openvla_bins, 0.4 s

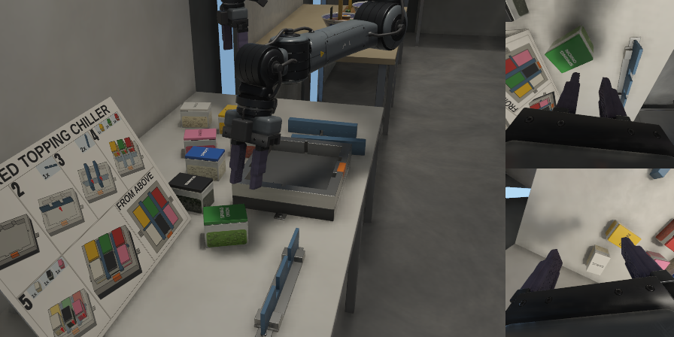R -52 -354 1494, 2 88 47, 44 41 -80, 94. L -12 20 930, -12 96 25, 85 23 -48, 32. Base. Camera 594, -2 -88 -47

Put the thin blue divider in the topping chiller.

128 128 128 128 128 128 255 157 176 80 113 99 121 88 128 128 128
